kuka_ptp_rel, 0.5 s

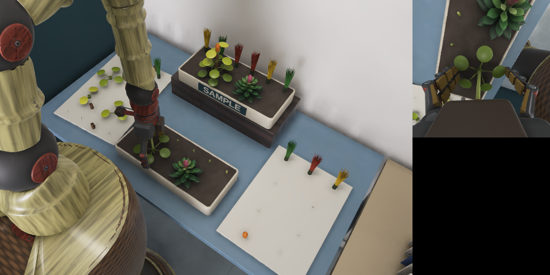R joints -8 15 57 105 -4 3 78, 374 48 87, 0 0 -100, -91 -41 0, 114. Torso joints 380. Base. Camera -54 -436 1053, 48 32 -82, 58 -81 3

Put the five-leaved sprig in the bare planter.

PTP_REL {A1 0.02, A2 1.38, A3 2.67, A4 -3.29, A5 -1.40, A6 -0.43, A7 1.37}
GRIP(129.4)
